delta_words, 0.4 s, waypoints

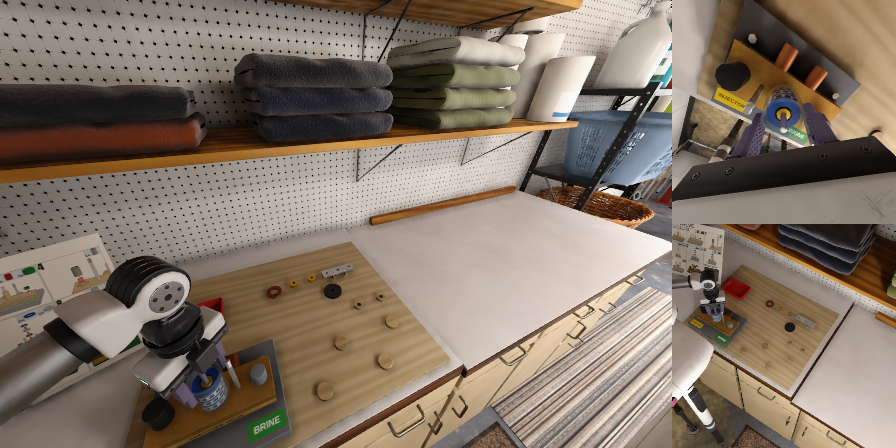R -227 431 198, 0 100 0, 37 0 93, 54. Base. Camera 557, 0 51 86, 100 0 0

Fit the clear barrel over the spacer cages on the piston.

R down 9 tipaway 0 close 13 B500500500
